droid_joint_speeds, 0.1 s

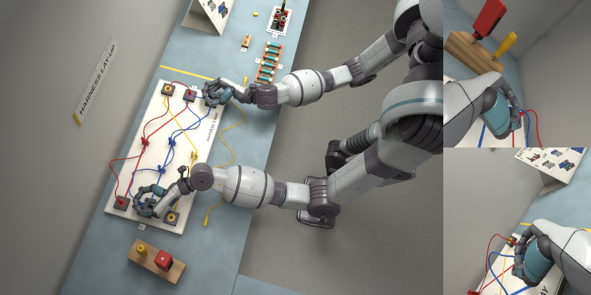R joints 20 12 -37 103 -38 -48 143, 697 33 72, 74 62 -25, 60 -78 -17, 0, tips 24 47 134, 29 66 137, 9 55 79. L joints 26 12 6 87 -39 -45 141, 811 504 86, 97 4 -26, 9 -98 18, 0, tips 21 -48 133, 28 -64 136, 9 -56 78. Torso joints 545. Base. Camera 453 852 1495, 8 -41 -91, -96 -27 4

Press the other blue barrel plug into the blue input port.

[0.00, 0.00, 0.00, -0.01, -0.01, 0.01, 0.00, 1.00, 0.000, 0.000, 0.000, 0.000, 0.000, 0.000, 0.000, 0.000, 0.000, 0.00, 0.00, 0.00, 0.00, 0.00, 0.00, 0.00, 1.00, 0.000, 0.000, 0.000, 0.000, 0.000, 0.000, 0.000, 0.000, 0.000, 0.000, 0.000, 0.000, 0.00]
